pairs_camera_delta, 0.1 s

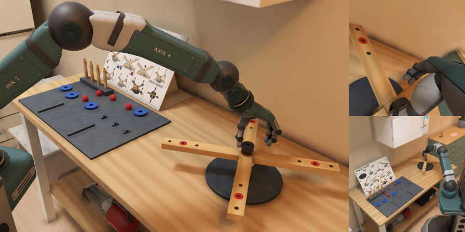R 223 70 968, -1 87 49, 98 -8 16, 66, tips 13 3 124, 24 85 125, 6 84 125. Base. Camera 655, 1 -87 -49

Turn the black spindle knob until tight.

position x=+14 y=-3 z=+6 rotation rx=+0.1 ry=-0.2 rz=-0.2 grip=-8 thumb thumb_x=+4 thumb_y=+8 thumb_z=+0 index index_x=+0 index_y=+0 index_z=+0 middle middle_x=+0 middle_y=+0 middle_z=+0 | base forward=+0 left=+0 turn_left=+0.0
